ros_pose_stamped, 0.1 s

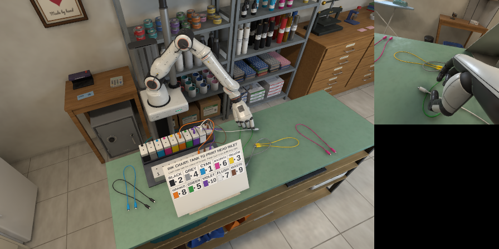R 482 516 912, 10 38 -92, 97 -26 0, 17, tips 24 39 155, 24 94 157, 9 62 106, -14 57 94, -31 55 84. Base. Camera 1256 -156 1960, -66 19 -73, 35 93 -7
pose: {position: {x: 0.4816, y: 0.5164, z: 0.9120}, orientation: {x: -0.778, y: -0.595, z: -0.159, w: 0.123}}
gripper: {position: 0.0172}
thumb: {thumb_x: 0.0241, thumb_y: 0.0394, thumb_z: 0.1548}
index: {index_x: 0.0241, index_y: 0.0940, index_z: 0.1566}
middle: {middle_x: 0.0090, middle_y: 0.0617, middle_z: 0.1058}
ring: {ring_x: -0.0137, ring_y: 0.0575, ring_z: 0.0938}
little: {little_x: -0.0305, little_y: 0.0552, little_z: 0.0845}
base: {forward: 0.0000, left: 0.0000, turn_left: 0.000}

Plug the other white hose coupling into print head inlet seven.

pose: {position: {x: 0.4849, y: 0.5287, z: 0.8998}, orientation: {x: -0.783, y: -0.588, z: -0.160, w: 0.121}}
gripper: {position: 0.0161}
thumb: {thumb_x: 0.0246, thumb_y: 0.0415, thumb_z: 0.1538}
index: {index_x: 0.0246, index_y: 0.0915, index_z: 0.1556}
middle: {middle_x: 0.0090, middle_y: 0.0617, middle_z: 0.1047}
ring: {ring_x: -0.0138, ring_y: 0.0576, ring_z: 0.0932}
little: {little_x: -0.0301, little_y: 0.0553, little_z: 0.0839}
